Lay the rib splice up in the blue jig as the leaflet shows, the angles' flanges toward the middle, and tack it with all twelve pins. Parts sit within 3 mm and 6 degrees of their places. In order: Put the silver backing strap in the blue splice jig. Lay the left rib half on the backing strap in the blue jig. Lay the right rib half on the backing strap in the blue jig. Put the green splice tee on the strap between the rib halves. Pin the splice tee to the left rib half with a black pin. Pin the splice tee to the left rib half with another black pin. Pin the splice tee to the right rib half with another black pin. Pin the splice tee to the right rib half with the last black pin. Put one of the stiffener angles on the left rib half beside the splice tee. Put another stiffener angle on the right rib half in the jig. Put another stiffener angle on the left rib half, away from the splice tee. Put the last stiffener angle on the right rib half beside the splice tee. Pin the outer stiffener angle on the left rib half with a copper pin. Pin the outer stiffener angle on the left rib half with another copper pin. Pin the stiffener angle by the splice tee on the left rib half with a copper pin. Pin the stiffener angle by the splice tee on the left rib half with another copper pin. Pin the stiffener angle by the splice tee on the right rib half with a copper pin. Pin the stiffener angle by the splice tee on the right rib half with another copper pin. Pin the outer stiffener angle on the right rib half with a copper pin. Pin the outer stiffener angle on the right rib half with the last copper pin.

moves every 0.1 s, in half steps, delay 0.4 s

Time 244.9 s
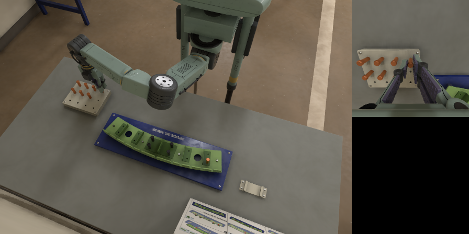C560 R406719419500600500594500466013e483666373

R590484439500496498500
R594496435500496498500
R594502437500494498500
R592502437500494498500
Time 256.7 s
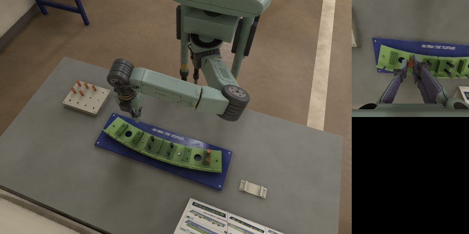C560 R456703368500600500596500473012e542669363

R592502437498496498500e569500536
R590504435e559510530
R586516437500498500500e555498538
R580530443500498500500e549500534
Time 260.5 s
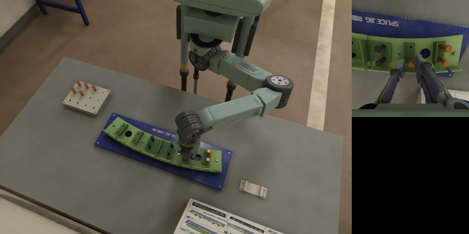C560 R504721336498600500598501478024e582678380

R467456527
R438472550
R422488563
R418496567502502500500
R416500571502504500500e447476476
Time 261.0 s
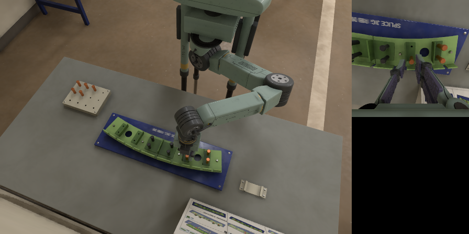C560 R501714339498600500598502478024e580674379

R416500571500504500500e441472478
R416502571e437474478
R418500569500504500500e431478476
R416500569e423482475
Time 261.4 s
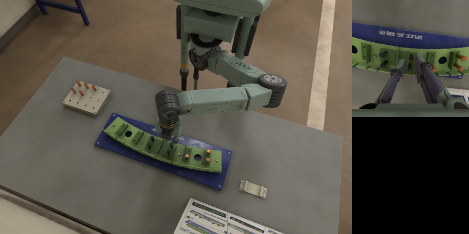C560 R484713352499600500597501477024e570669374

R416500567502504502500e417508467
R416500569e411510469
R416500569500504500500
R416500569
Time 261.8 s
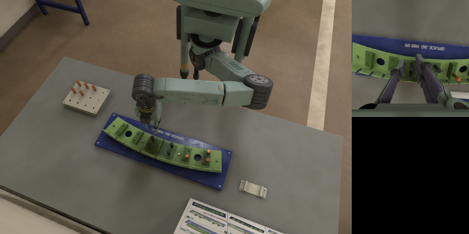C560 R465713367500600499597500475024e555664369

R418500569500502502500e399514485
R416500571502504502500e394520489
R416502569
R418500569500502500500
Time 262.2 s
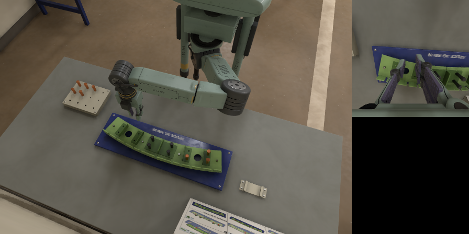C560 R447713381500600499596500472024e535663364

R416500571500504500500
R416500567e397508521
R416500569500504502500e393524524
R416502571e397518533
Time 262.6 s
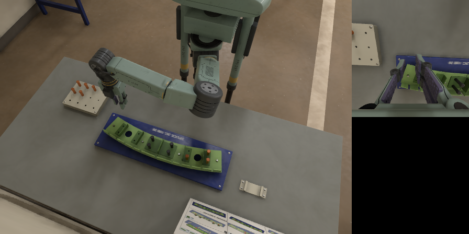C560 R429713396500600500596500470024e512664364

R416504569500504502500
R418510567
R424520563
R451536540
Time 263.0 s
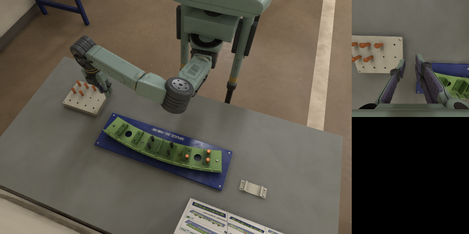C560 R411713410501600500595499468024e489666369

R480546513
R498542500500500502500
R500532498
R500516498
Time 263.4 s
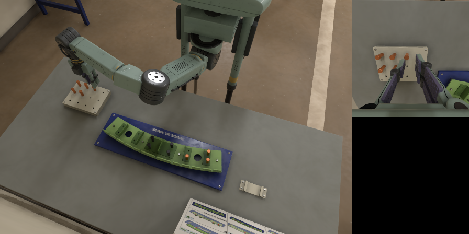C560 R396717423501600500594499467024e473668378

hold
hold
hold
R500500500500500500484
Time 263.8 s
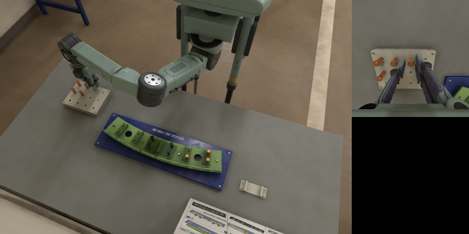C560 R395724423500600500594500467024e473671377

hold
hold
hold
hold
hold
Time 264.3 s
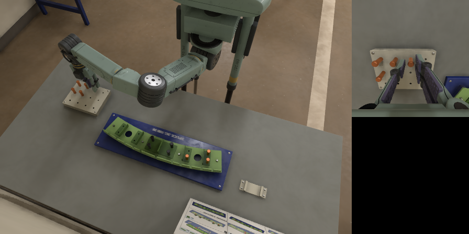C560 R395724422500600500594500467022e473671377

R500496500500500500496
R500478500
R504454498
R518432487
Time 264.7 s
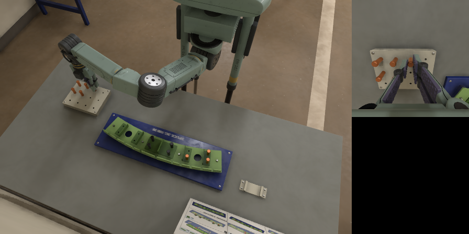C560 R395724422500600500594500467012e473671377

R537424473
R559436456500498500500
R576458443
R584480437500498498500
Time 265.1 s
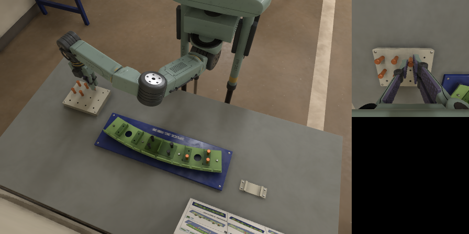C560 R396718422500600500594500467012e475667377

R584492437500496496500
R586498437
R588500437500498498500
R588502437500498498500
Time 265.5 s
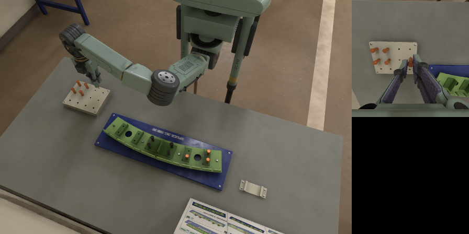C560 R409706412499600500595501468012e491663370

R588502435500496498500
R588500435500496498500
R586500435
R586502437500496498500
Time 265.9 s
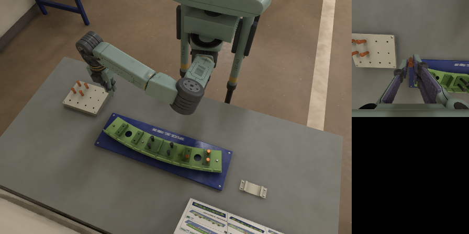C560 R428705400500600500595500470012e511665363

R586502435e606504509
R588500435500496498500e609492520
R588498435e603500523
R586500437500498500500e597500529
